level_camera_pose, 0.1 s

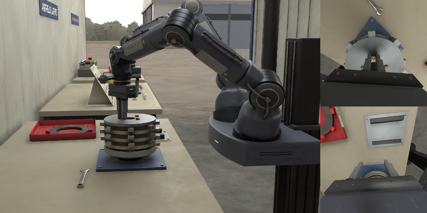R -140 247 1666, 0 100 0, 99 0 10, 62. L -140 288 1387, 0 100 -1, -67 0 75, 12. Base. Camera 1289, 0 18 98, 100 0 0
R465562666500600500599500510062 L465572597500600499433500575012 B500500500

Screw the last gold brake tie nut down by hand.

L465572597500600500475500597008
